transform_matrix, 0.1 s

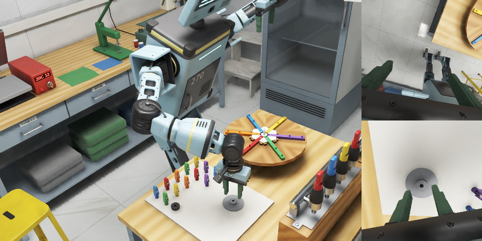R 523 -429 54, -1 0 -100, -98 -18 1, 40. L 276 257 400, 0 0 -100, 0 -100 0, 110. Base. Camera 1028 -1241 1023, -55 62 -56, 78 61 -8
right matrix: 0.176 -0.984 -0.008 0.523 -0.984 -0.176 0.000 -0.429 -0.002 0.008 -1.000 0.054; gripper: 0.040
left matrix: 1.000 0.001 0.001 0.276 0.001 -1.000 -0.002 0.257 0.001 0.002 -1.000 0.400; gripper: 0.110
base: 0.000 0.000 0.000

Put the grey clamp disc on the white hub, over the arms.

right matrix: 0.177 -0.984 -0.008 0.524 -0.984 -0.177 0.000 -0.429 -0.001 0.007 -1.000 0.052
